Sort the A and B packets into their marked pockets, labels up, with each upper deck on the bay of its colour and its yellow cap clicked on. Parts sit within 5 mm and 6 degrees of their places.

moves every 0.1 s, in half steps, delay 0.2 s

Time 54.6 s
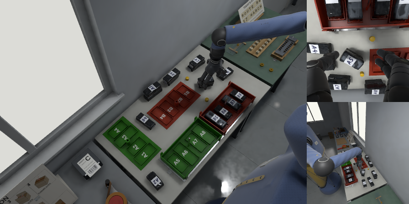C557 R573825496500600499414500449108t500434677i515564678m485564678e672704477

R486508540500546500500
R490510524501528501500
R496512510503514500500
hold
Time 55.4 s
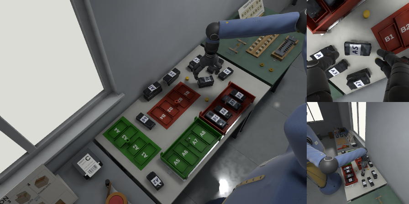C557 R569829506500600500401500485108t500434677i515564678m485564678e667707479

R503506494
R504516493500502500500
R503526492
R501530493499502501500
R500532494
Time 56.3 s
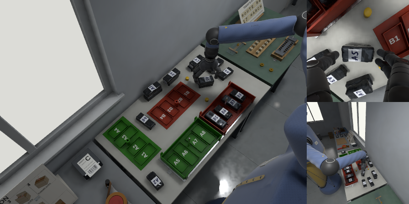C557 R570838505500600499401500486107t500435677i515564678m485564678e666712479

R500502497t500504500i500499500m500498500
R500504497t500508500i500496500m500495500
R501502496
R499490493501498501500t500511500i500492500m500491500
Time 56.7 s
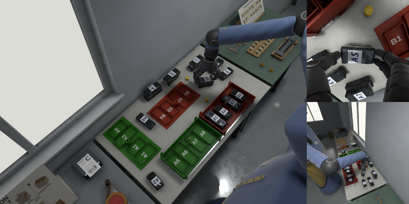C557 R570840505500600499401500486098t500439677i515559678m485559678e666712479

R494480483501494501500t500511500
R486472460500482500500i500492500m500490500
R476468436501470499500
R463466410501458499500
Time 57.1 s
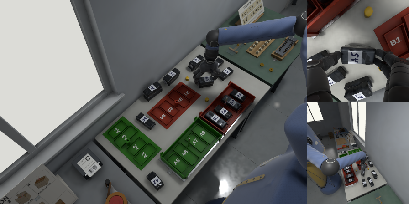C557 R569839503499600500402499482095t500441677i515559678m485559678e666711479

R456466394500450500500e470480504
R455466387499448499500e463478506
R455466384499446499500e455480506
R454466384499444499500e445482504
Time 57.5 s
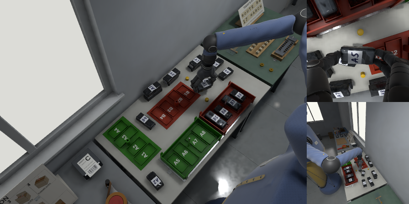C557 R561832483499600501413500451095t500441677i515558678m485558678e660707480

R452466384499444499500e439482504
R453468386499446499500e435482503
R454466384499446501500e432480500
R454468384497446500500e425480499
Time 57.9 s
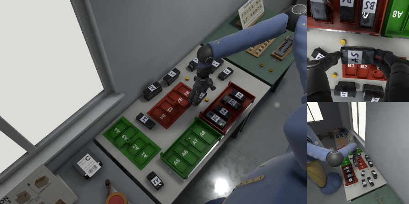C557 R551825458500600501441500419095t500441677i515558678m485558678e646701480

R454466384499446499500e417478496
R454468384499446499500e408480490
R454466387499446499500e408480487
R453466386500446500500e405478485
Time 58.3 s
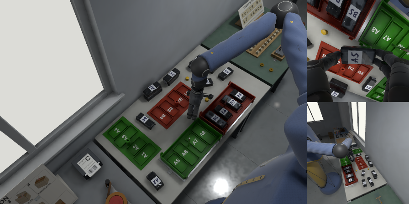C557 R541818433500600501479501402095t500441677i515558678m485558678e626696479

R454468384499446501500e400482476
R454472384499446499500e397484473
R453478386499446499500e390478464
R456494388499448499500e387458452
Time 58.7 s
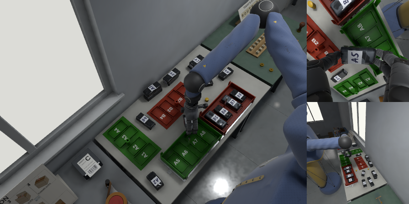C557 R530812408500600501521501402095t500441677i515558678m485558678e602691474

R459508397499452501500e395468449
R466528412499458501500e412502458
R472544427499466501500
R479564445497474500500
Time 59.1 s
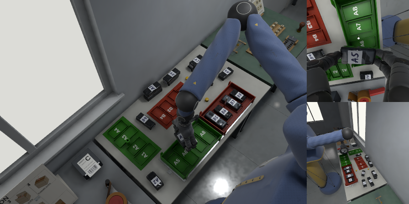C557 R522811387500600501553501415095t500441677i515558678m485558678e581684465

R483578458499480501500
R489586472500488500500
R494582483500494500500e475566492
R499560490e490550499
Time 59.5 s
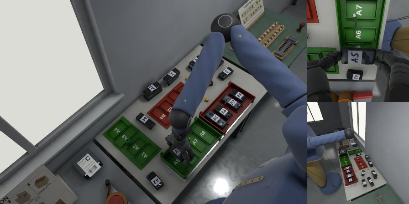C557 R516825375500600500570500429095t500441677i515558678m485558678e566695458

R501534496e500532503
R501512499e506510506
Re507506504
hold
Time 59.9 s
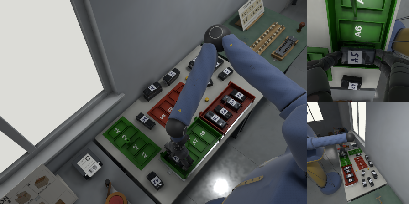C557 R516839373500600500572500430095t500441677i515558678m485558678e561706456

hold
hold
hold
hold
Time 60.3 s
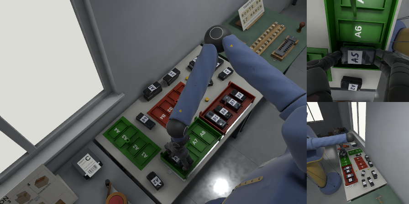C557 R516839373500600500572500430095t500441677i515558678m485558678e562706457

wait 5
R499500496
R500502492
R501504490500502500500
R503504492
R503506494
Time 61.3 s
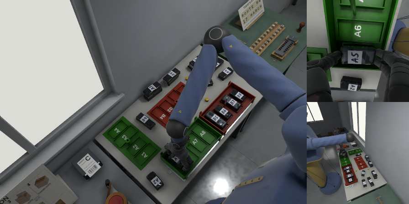C557 R516840372500600500572500430095t500440677i515558678m485558678e561706456

R501506496
R500506497
R499506499
R499508499
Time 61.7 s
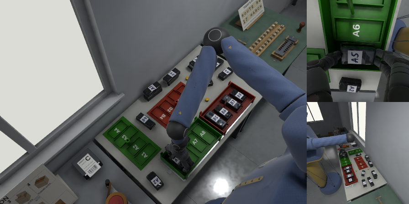C557 R516842371500600500571500430095t500440677i515558678m485558678e560708456

R500508497
R500508497
R500506497
R500504497t500506500i500496500m500496500
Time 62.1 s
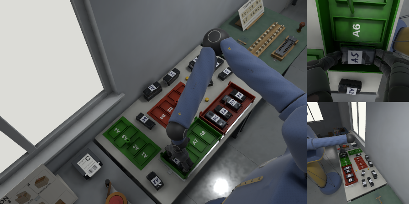C557 R516844371500600500571500430095t500440677i515558678m485558678e560710456

R500502497t500499500i500500501m500500501
Rt500498500i500502500m500502500
Rt500497500i500503500m500503500
R500498497
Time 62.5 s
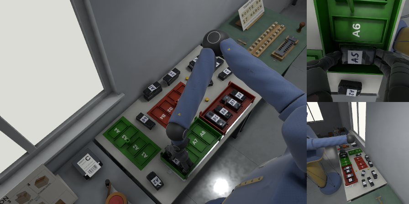C557 R516845371500600500571500430098t500439677i515560678m485560678e560711456

hold
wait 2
R500484497
R500468497
R499454501501502501500
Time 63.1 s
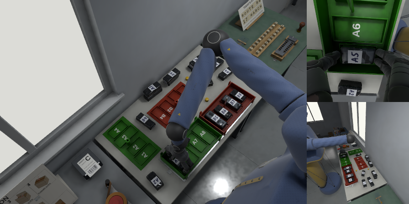C557 R516845371500600500571500430102t500437677i515562678m485562678e560710456

R496446510501506501500t500497500i500503500m500503500
R490450530500514500500t500488500i500512500m500511500e534456520
R483458554497522500500i500512500m500512500
R476466583499534501500t500491500i500509500
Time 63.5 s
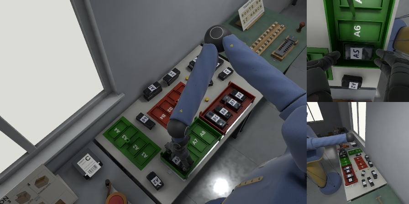C557 R516836373499600500570501428103t500437677i515562678m485562678e562704457

R471472603497542503500m500504500
R468478612497544503500e579492539
R466482613499546504500e574494534
R465486612500548506500e565500528
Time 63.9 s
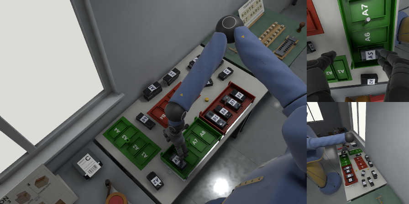C557 R511829390498600498550500414126t500425677i515574678m485574678e577699465

R468488612500546506500e558506524
R466490613500546506500e552508521
R466490613501546504500
R469490613501546504500
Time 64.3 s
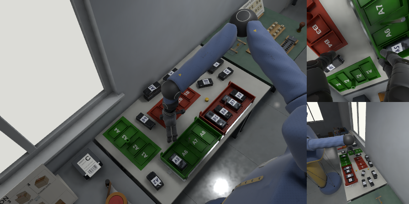C557 R503826419494600498512499401127t500424677i515574678m485574678e594698472

R468490615503548506500
R468490612503546506500e518510507
R465488612503546506500e508504503
R466490613503548506500e501510501
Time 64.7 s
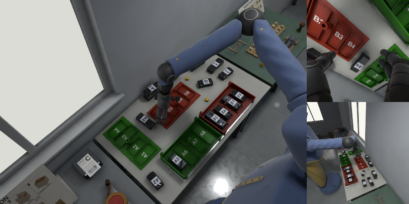C557 R497825442491600500481499402127t500424677i515574678m485574678e599700474

R468492612504548504500e494516500
R465494612506546506500e486516497
R466500608506544506500
R472506591504538504500
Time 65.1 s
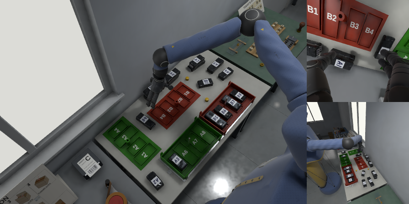C557 R488823471489599506443498418127t500424677i515574678m485574678e599702474

R478510568506530503500
R486514540504518501500
R494514514503508500500
R499508501
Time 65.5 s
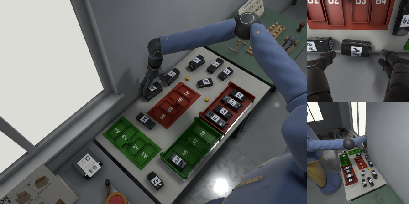C557 R483825490489599510425498434127t500424677i515574678m485574678e595706473

hold
R499498496
hold
hold
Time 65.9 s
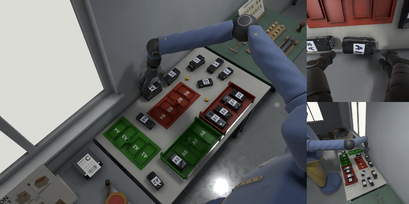C557 R483827492489599511422499437127t500424677i515574678m485574678e594708473

hold
R500498494499500499500
R501502493497498497500
R501508490497498497500
R501512490496500496500
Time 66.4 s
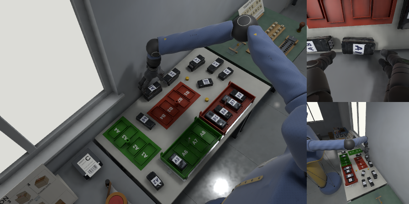C557 R483828492490599510423499437127t500424677i515574678m485574678e593708473

R499520493
R497530497499500499500e483522494
R499534499e484522499
R499528499t500507500i500496500m500496500
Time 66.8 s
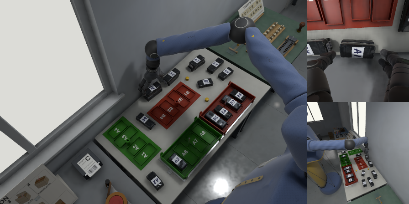C557 R483833491492599508423499437127t500424677i515574678m485574678e590711472

R497520500i500489500m500488500
R499514499i500489500
R499506499t500498500i500501500m500501500
R500504497t500502501i500500501m500500501
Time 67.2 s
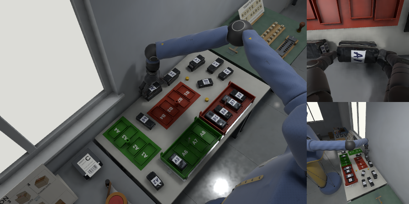C557 R482838491492599508423499437117t500429677i515569678m485569678e589713472

R500504497t500508502i500498501m500497501
R500498497t500510501i500492501m500492501
R500486497
R499478493t500510500i500491500m500491500
